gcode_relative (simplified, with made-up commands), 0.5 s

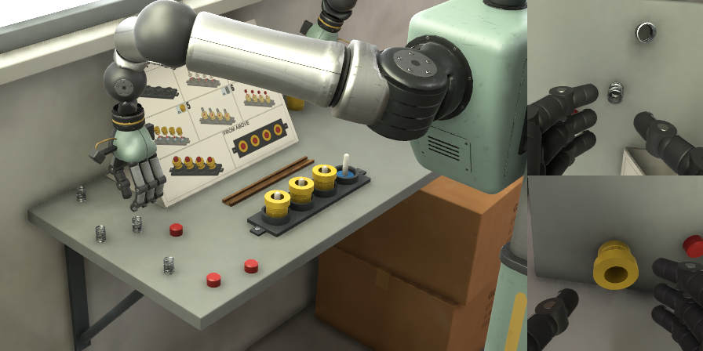R 721 -334 88, 31 15 -94, -35 94 3, 63, tips 0 -41 145, 23 39 146, 0 40 146, -23 39 146. L 582 328 79, -6 0 -100, 100 1 -6, 31, tips 0 25 145, 23 -23 146, 0 -23 147, -23 -23 147. Base. Camera -557 1239 942, 58 -65 -49, -73 -68 3

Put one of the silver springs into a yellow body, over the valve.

T1 G91 G1 X6.6 Y3.2 Z-21.0 A0.0 B0.0 C0.0 S62.7
T2 G91 G1 X0.0 Y0.0 Z0.0 A0.0 B0.0 C0.0 S30.5
